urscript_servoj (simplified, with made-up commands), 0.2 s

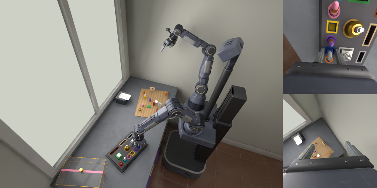R joints 2 6 22 62 -41 94 34, 462 -321 512, 41 -23 -88, -49 -87 0, 105. L joints 18 33 -18 96 -11 42 45, 429 437 45, 0 0 -100, 93 -36 0, 37. Torso joints 501. Base. Camera 210 963 1169, 26 -67 -70, -93 -36 0
right: servoj([0.0424, 0.1035, 0.3894, 1.0882, -0.7173, 1.6469, 0.5998])
right: rq_move(12)
left: servoj([0.3087, 0.5744, -0.3082, 1.6710, -0.1900, 0.7369, 0.7768])
left: rq_move(170)
set_torso([0.501])
set_base([0.000, 0.000, 0.0000])

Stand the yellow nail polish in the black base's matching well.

left: servoj([0.2942, 0.5405, -0.3118, 1.6682, -0.1932, 0.7750, 0.7791])
